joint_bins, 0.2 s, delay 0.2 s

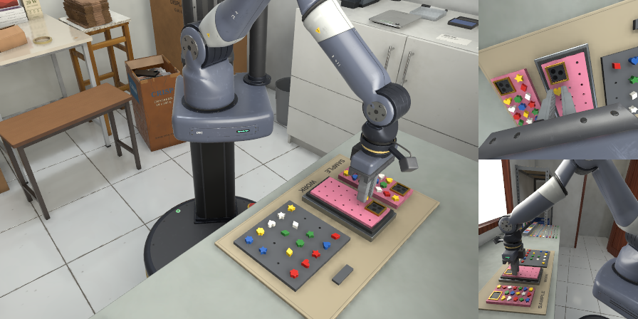R joints -40 53 75 0 52 0, 458 337 875, 0 0 -100, 65 -76 0, 14. Torso joints 533. Base. Camera 1116 5 1470, -80 6 -59, 8 100 -1

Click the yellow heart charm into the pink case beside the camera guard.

128 129 129 128 126 127 1 128 128 128 128
